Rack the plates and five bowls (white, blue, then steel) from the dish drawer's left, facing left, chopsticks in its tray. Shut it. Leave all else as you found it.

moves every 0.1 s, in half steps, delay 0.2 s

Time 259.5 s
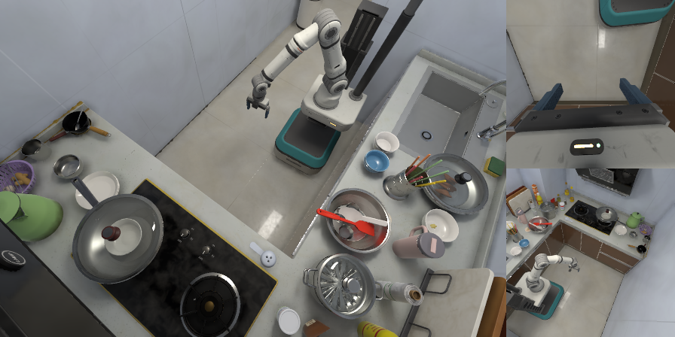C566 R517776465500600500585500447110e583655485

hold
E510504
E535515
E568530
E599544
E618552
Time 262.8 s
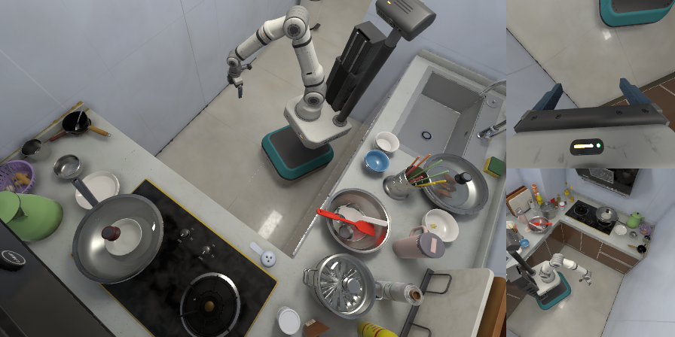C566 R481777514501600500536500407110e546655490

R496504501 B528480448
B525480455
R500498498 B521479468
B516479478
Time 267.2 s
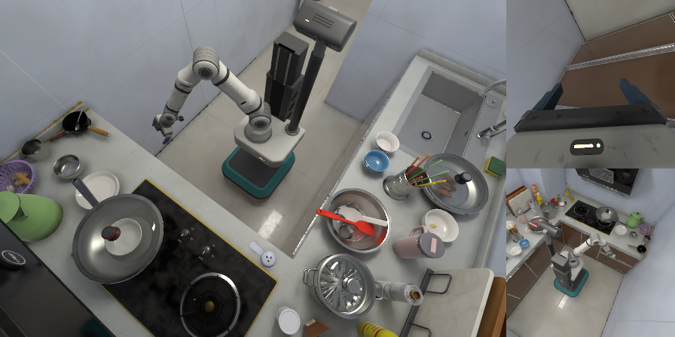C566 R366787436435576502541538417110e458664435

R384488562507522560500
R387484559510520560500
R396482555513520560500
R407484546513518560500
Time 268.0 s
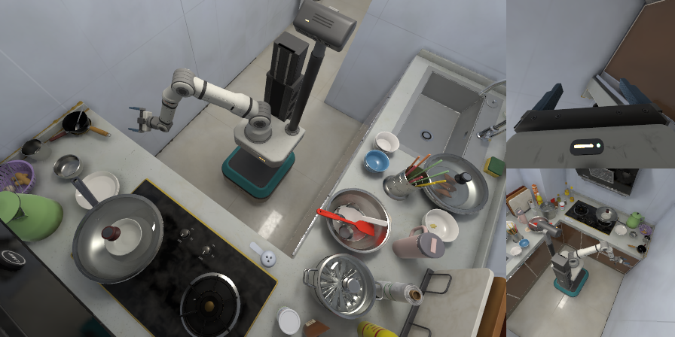C566 R327782456404503529478557421110e429698438

R482510496513510550500
R496510491510508537500
R501508492506506525500
R504502495
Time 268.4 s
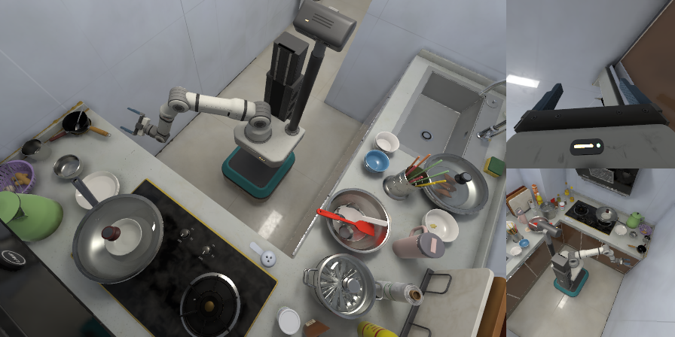C566 R323784456412467535452552429110e421721436

hold
hold
hold
R490496487
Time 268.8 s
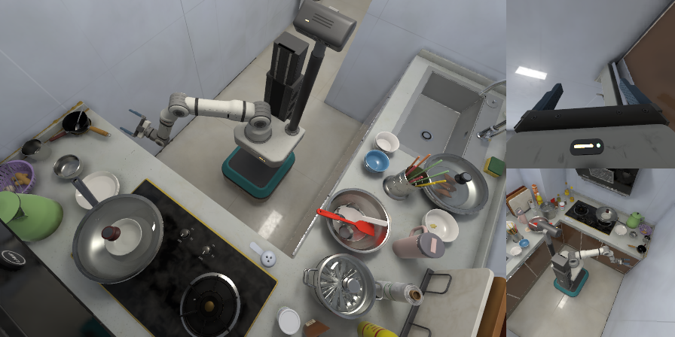C566 R323784456415462536449550430110e420725435

R480490473
R474488465
R472486466
R475486466
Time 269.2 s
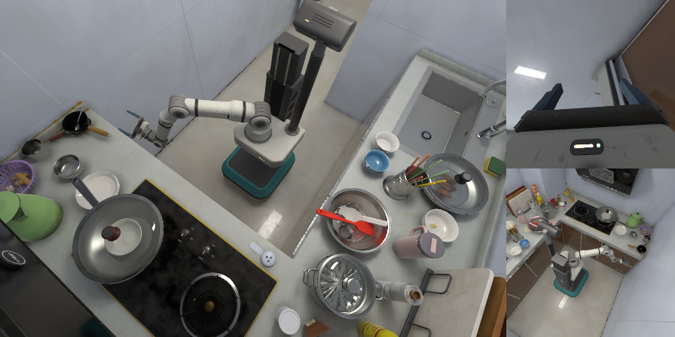C566 R319782450415462536449550430110e420726432

R478488471
R488486484
R496484495
R498476497
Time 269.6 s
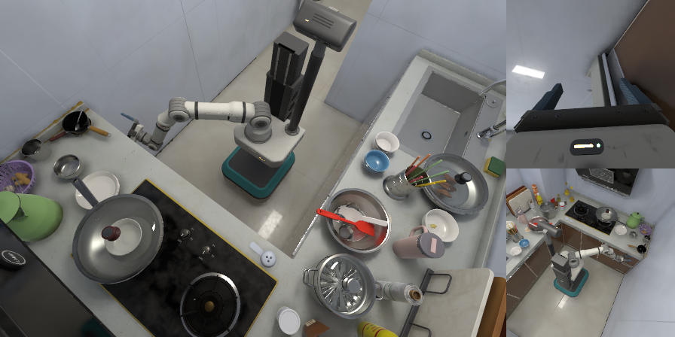C566 R315780446415463536449550430110e420726428

R499470498500498503500
R499470498
R499476498
R502484503
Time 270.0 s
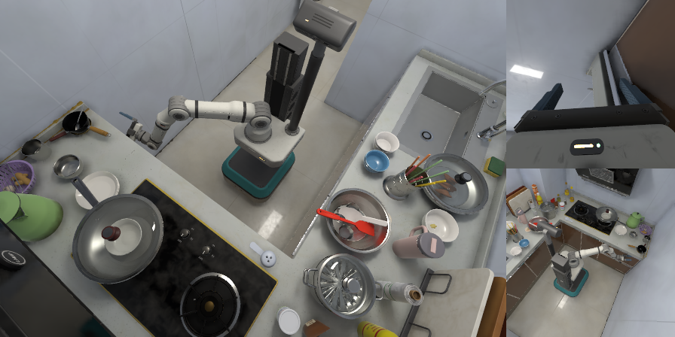C566 R315776446414463535449551431110e421722429

R506486508
R512488516
R519488526
R533488545
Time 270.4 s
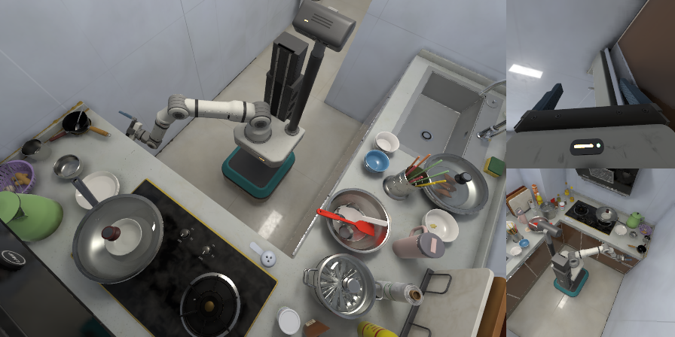C566 R316776446414463535450552431110e421721429

R550488567
R561488585
R564488589
R564490589
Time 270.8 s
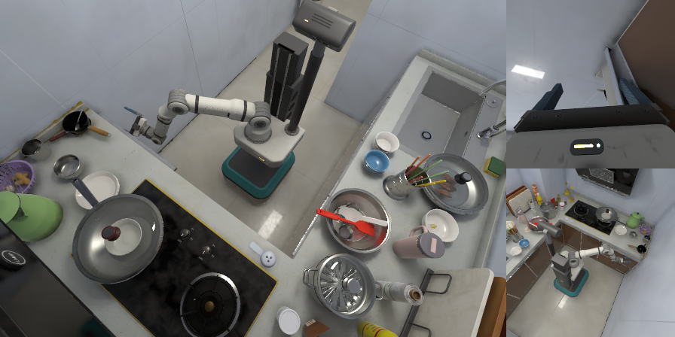C566 R324775458414463535450552430110e422716437

R565490591
R565490591
R565490591
R564492589
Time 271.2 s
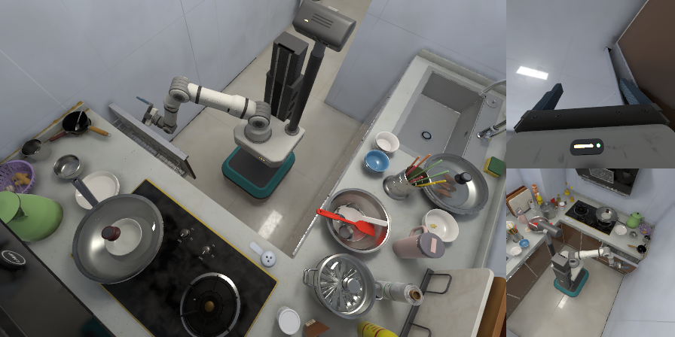C566 R338775476414463535450552430110e425710450

R564492589
R564492589498502504500
R565492591
R565494591
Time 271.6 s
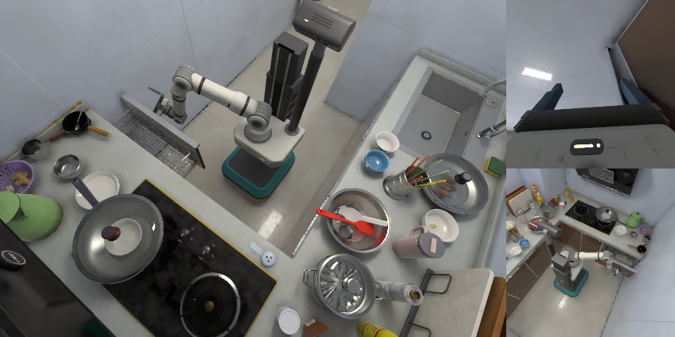C566 R353775497414463535450552430110e429708465

R565494591
R565494591
R564494589
R558494581
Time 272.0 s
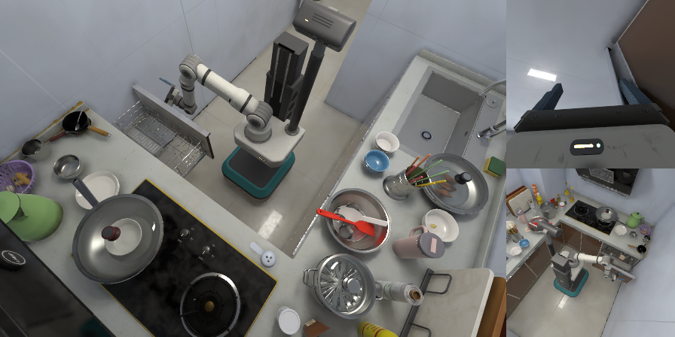C566 R365775513414463535450551430110e436706481

R550494570
R538496554
R529496543
R522496533
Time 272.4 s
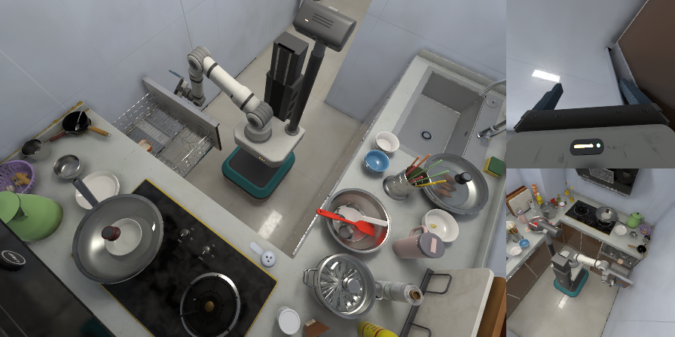C566 R376775527414463535450551430110e444706493

R519496528
R512496519
hold
hold
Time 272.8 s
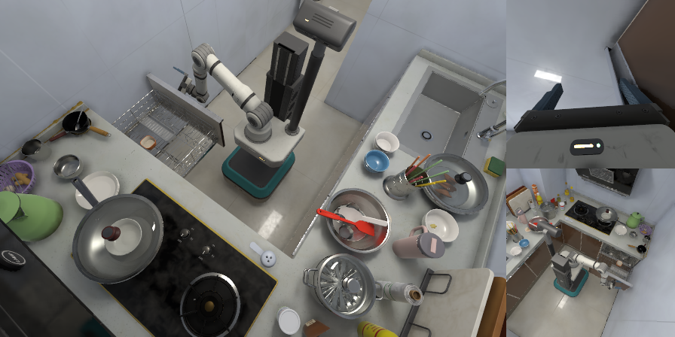C566 R379775532414463535450551430110e447706496

hold
R503506508
R503516508
R503528508
R505532506
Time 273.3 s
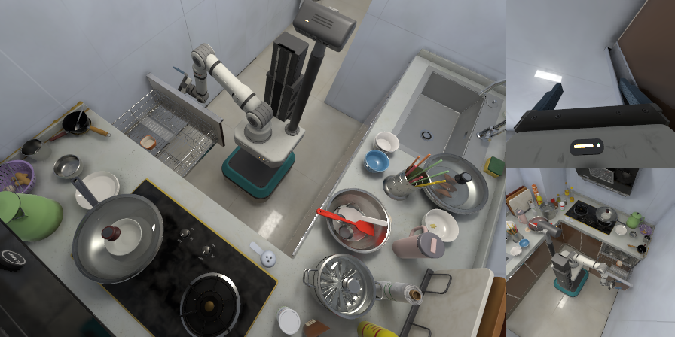C566 R379777533414462535449550430110e447708497

R513522518
R525512534
R525504534
R518498527
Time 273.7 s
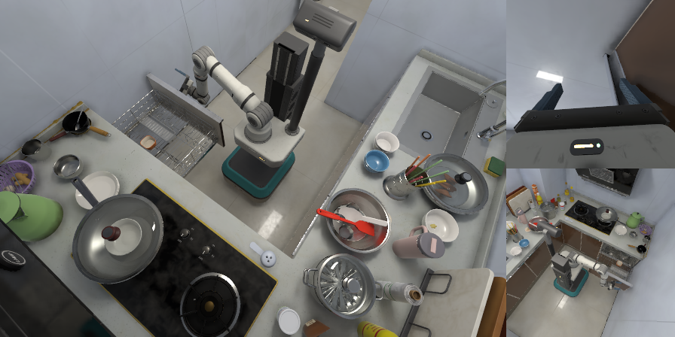C566 R382781537415462536449550430110e448712501

R510482513
R504460505
R499430498502500499500
R499406498505500496500
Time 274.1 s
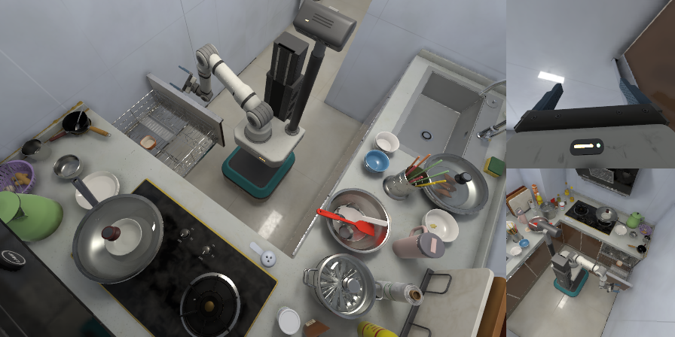C566 R385779540415462536449550430110e451709503

R497386492518500487500
R491376484529500476500
R479380466526498471500
R467396445515494469491
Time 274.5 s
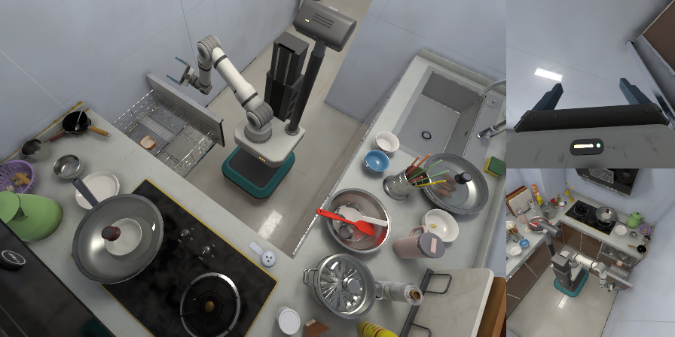C566 R384754539411467531454563437110e460687495

R451432417494488472500
R441466394472486476484
R439488378460486477500
R446496371456488478489
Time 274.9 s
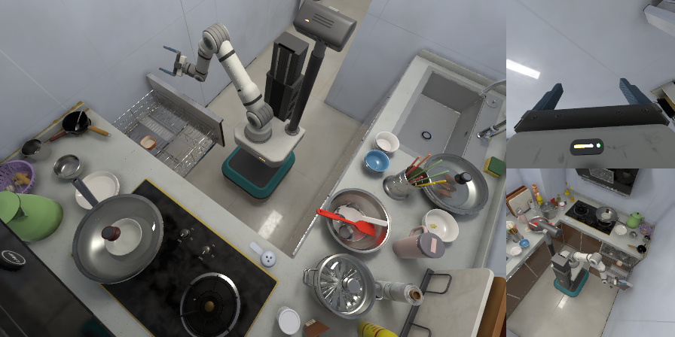C566 R376739525405483525471570435101e468667477

R453500370452490476500
R458504369451492474492
R464506367451494474500
R470510365451496471492
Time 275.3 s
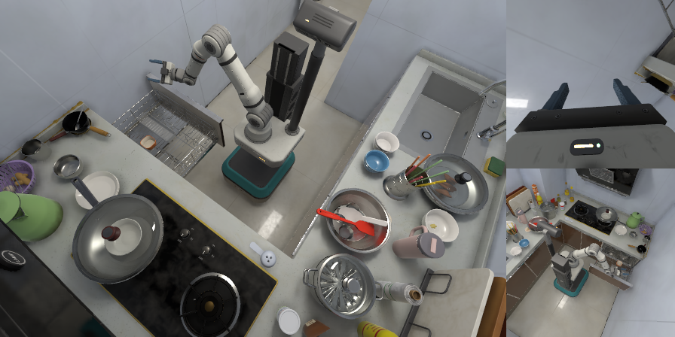C566 R363739494402511518488544411078e472658459

R471508364450498470500
R474506365450502470491
R477506365452506469500
R480506363452508469492
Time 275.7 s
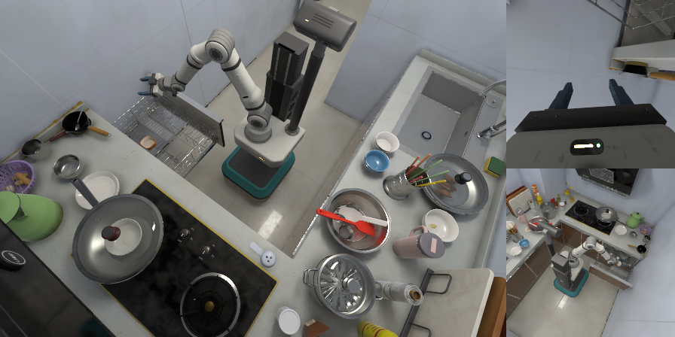C566 R356740465407536509494510401061e476653446

R482502366455510469500
R484500368458510467492
R485498366459512468500
R487496365462514469492
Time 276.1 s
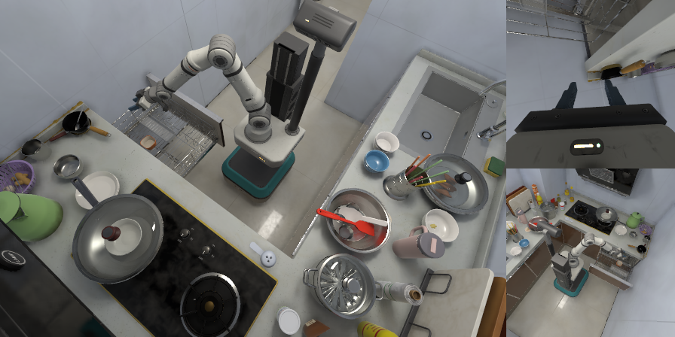C566 R353741440417556501487482403049e476653436

R489494358463514467500
R491492357465516466493
R493490360468516467500
R497490362469514468493
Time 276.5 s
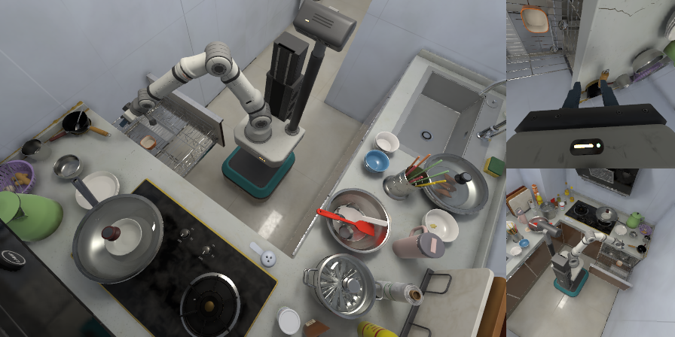C566 R350740410432573491470461413032e471656428

R502488362471514467500
R504488362475516466493
R507490362478516467500
R509498368479514468500
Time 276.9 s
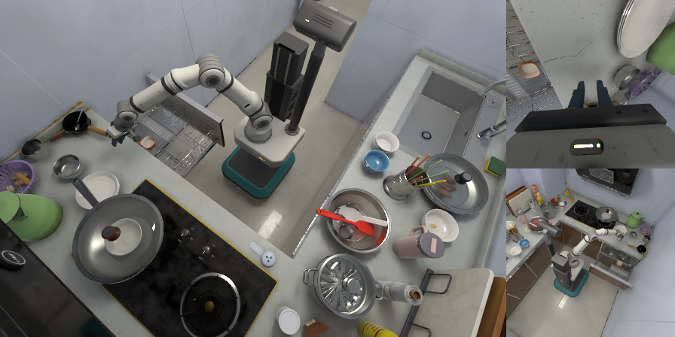C566 R349737377452586480446454430015e463663417

R507524395484510475497
R502550429490506483500
R497554462494502492500
R495542486
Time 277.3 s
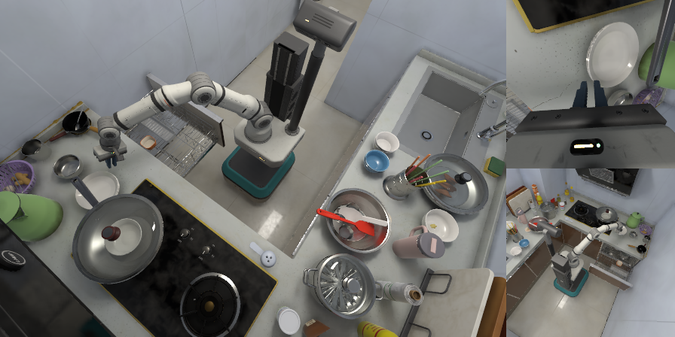C566 R351740355466590474433457440012e454673407

R497524500
hold
hold
hold
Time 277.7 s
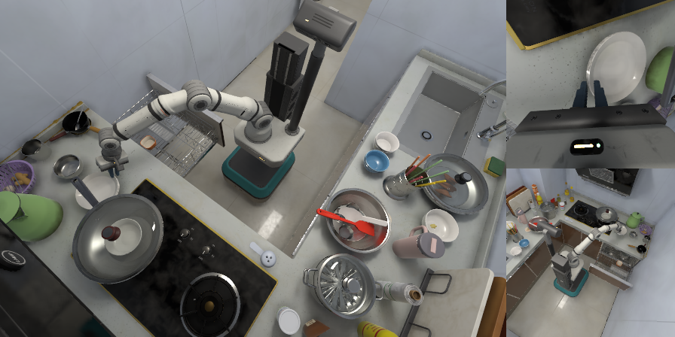C566 R350748352468591472432458441012e452675406

hold
R493508498
R488516494
R487522492
R491520494
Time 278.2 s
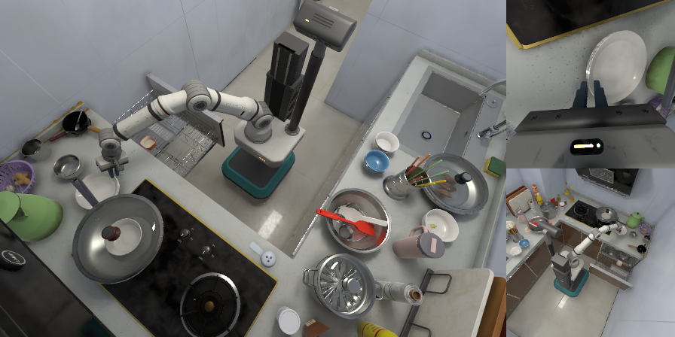C566 R349750351468591472432458441012e451677405

R494516495
R494514495502500499500
hold
hold
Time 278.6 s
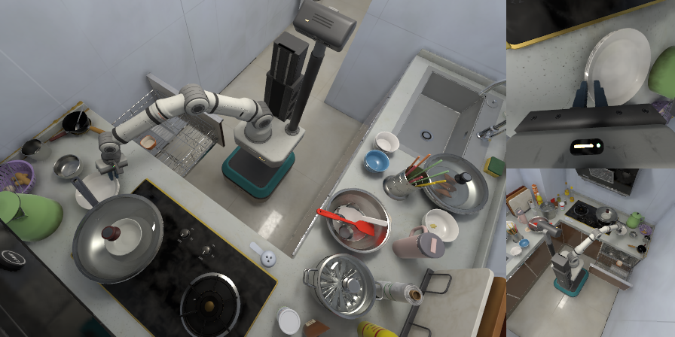C566 R347753350468591473432458440012e448680404

hold
R500500500498500501488
R500500500
hold
hold
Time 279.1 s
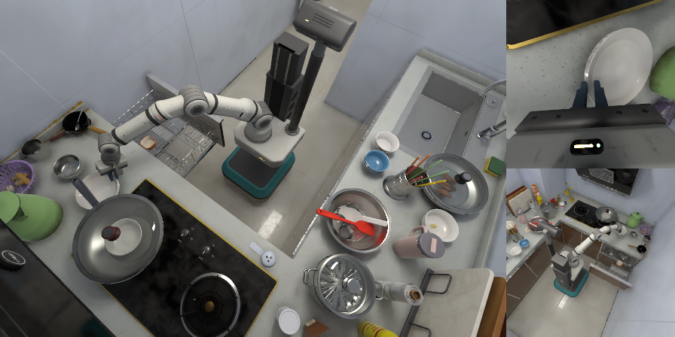C566 R347754350468591472432458440012e448680404

hold
hold
hold
hold
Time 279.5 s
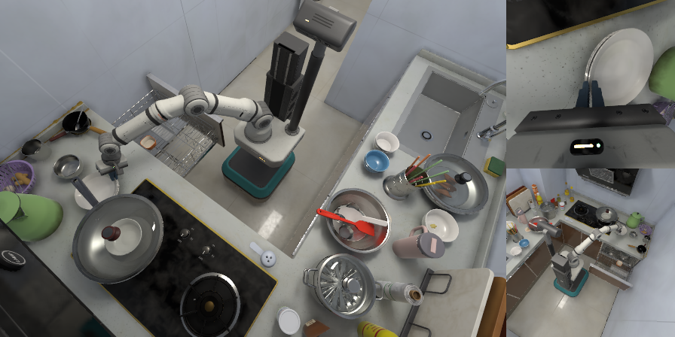C566 R347754350468591472432458440004e448680404

R501494502
R504482505
R505472506
R509466508
R510466510
R515464514
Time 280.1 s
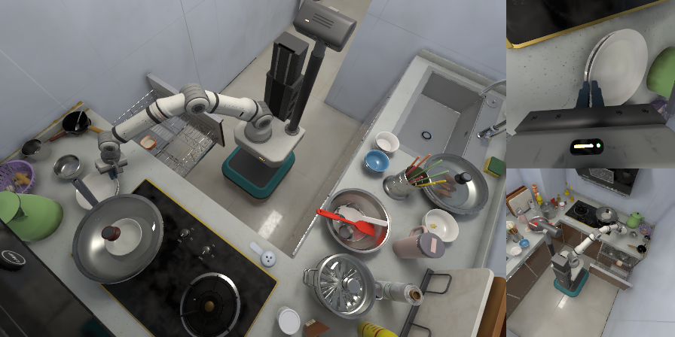C566 R348749351468591472432457440004e450677405

R520472517
R527482522
R528494524
R527498522
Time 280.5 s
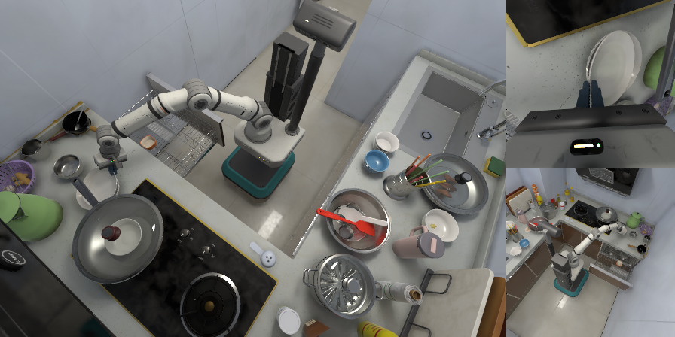C566 R351744354468591473431458440004e455672408

R519502516500500500517
R510502510
R502502503
hold
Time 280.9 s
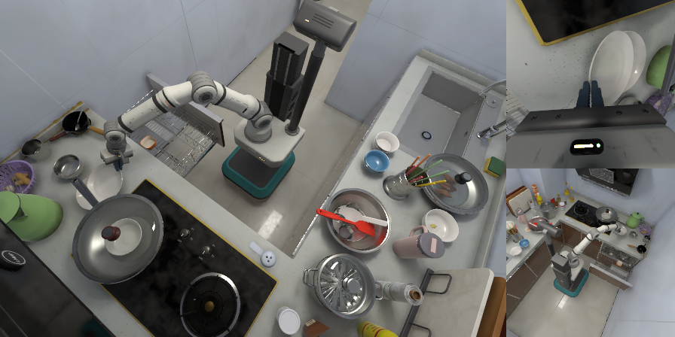C566 R356743358468591472432458440006e458668410

hold
hold
hold
hold
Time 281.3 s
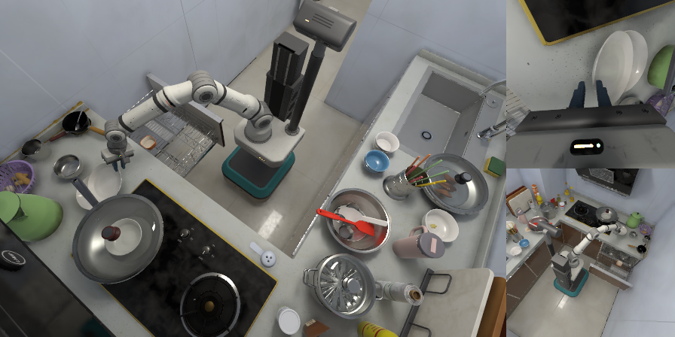C566 R356743358468591473432458440021e458668410

R496502498503500498500
R494504495505500494500
R492504493507500492500
R494502495507500492500
R496500498505500496500
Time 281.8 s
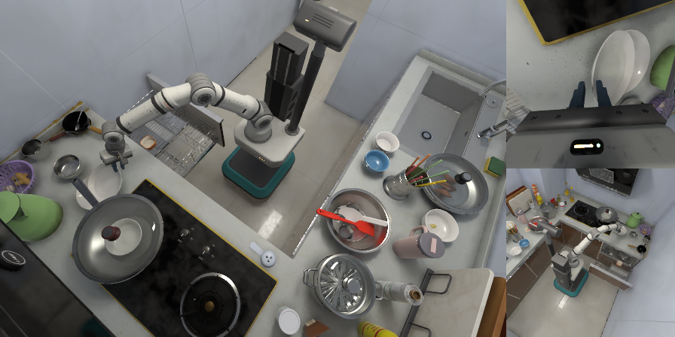C566 R355744357472593476430463439020e456671409

hold
hold
R500500500500500500480
hold
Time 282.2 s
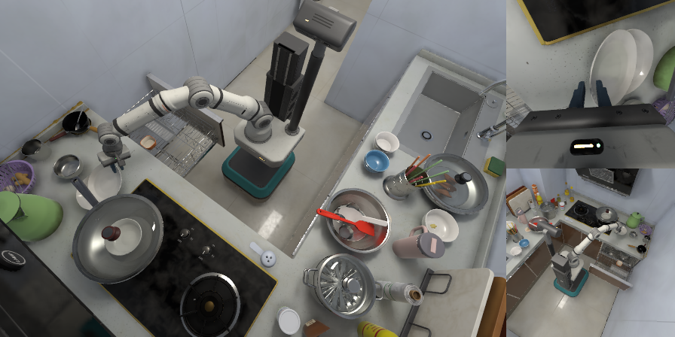C566 R355744357473594478429465438020e454672408

hold
hold
hold
hold
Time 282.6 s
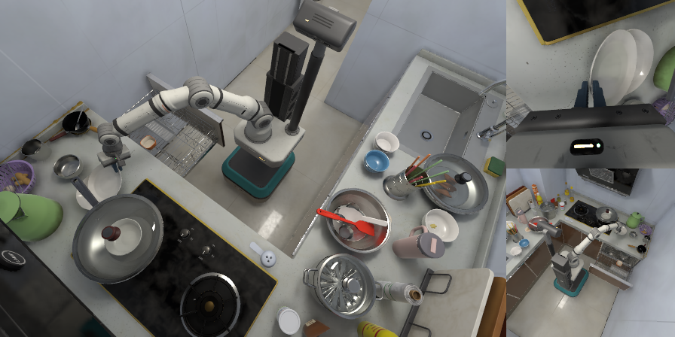C566 R354744357473594478429465438004e454672407

hold
hold
R504482505503498500500
R508464511506496501500
R513446518507492502500
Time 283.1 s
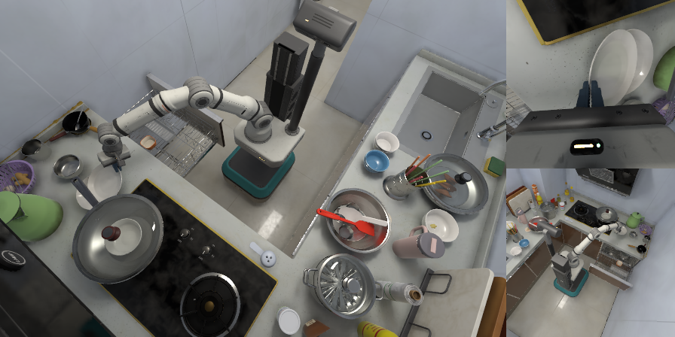C566 R355743358474594479430467437003e454672408

R519436526510488503500
R531436545519480506500
R544444562528472507500
R555456574532468506500
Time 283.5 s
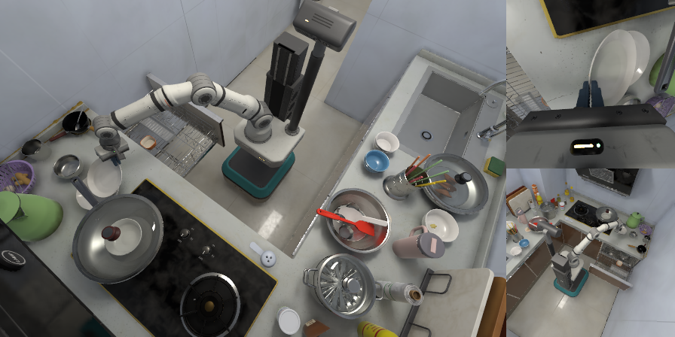C566 R359732363474595485437472428003e460667410

R560468580535466507500
R563472581538464507500
R561472579538464507500
R562472576538464507500
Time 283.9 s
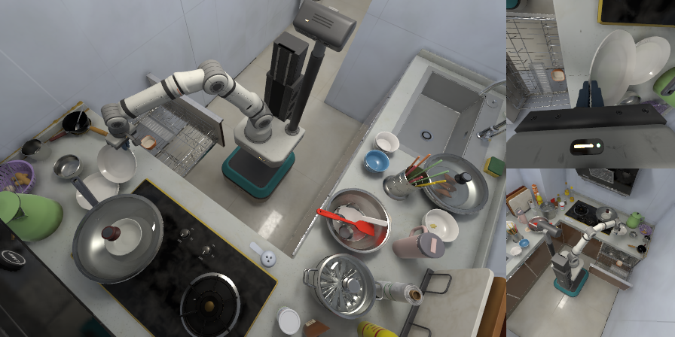C566 R373723382471595506461494408003e473657416

R562472573538462507500
R564472572538462507500
R564474569535464507500
R563478565535464507500
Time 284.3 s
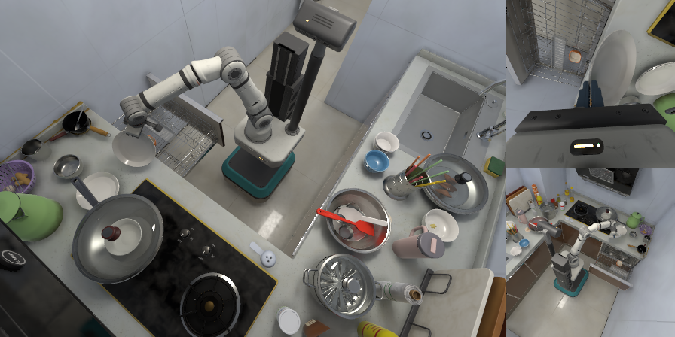C566 R385718396464591521484517403003e489649423

R561484559538464507500
R555500547538464507500
R546516535536464505500
R538536521536464505500
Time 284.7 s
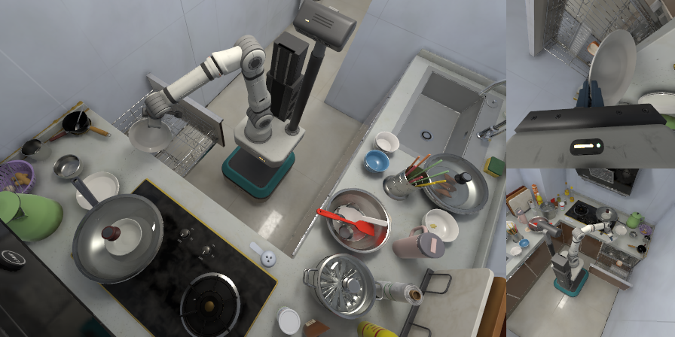C566 R397716408452581534509543410003e506645430

R532552509538464507500
R525572496538464507500
R519588488536466505500
R514602485532468503500
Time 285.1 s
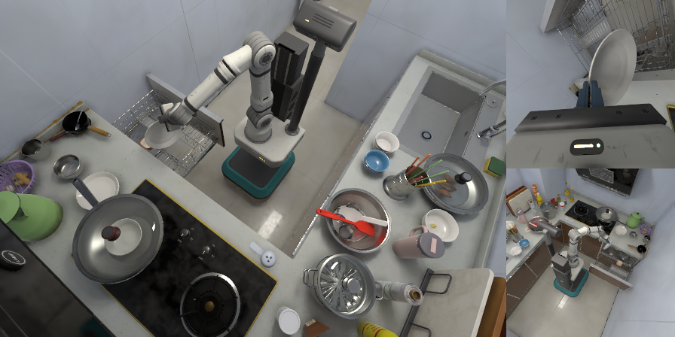C566 R404727411438567540528567431003e511644432

R511606482528472504500
R506602485520480503500
R502592489511490502500
R500568493504496499500
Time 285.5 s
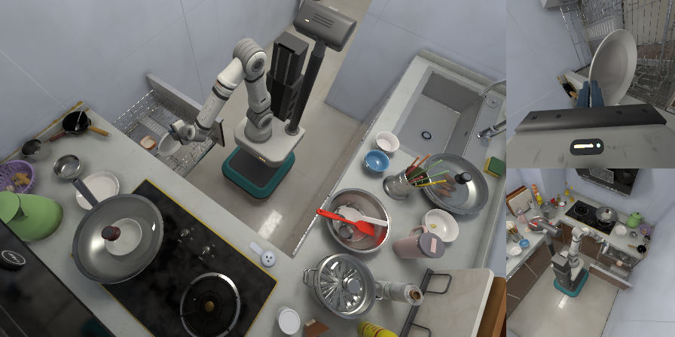C566 R407752407428557539538580454003e499646422

R499542496
R499518498
hold
hold
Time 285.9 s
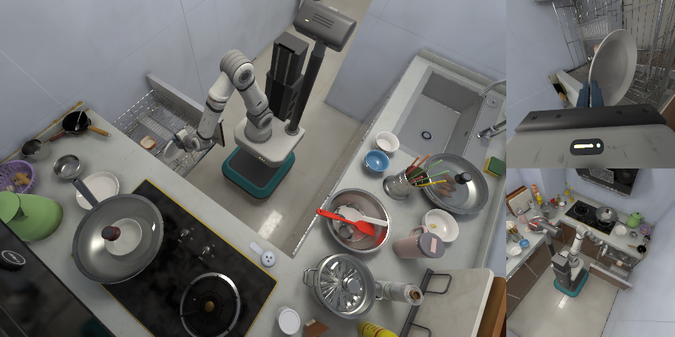C566 R407760406428557539539580455003e491650415

hold
hold
R498512491500500503500
R495528484501500504500
R490542477
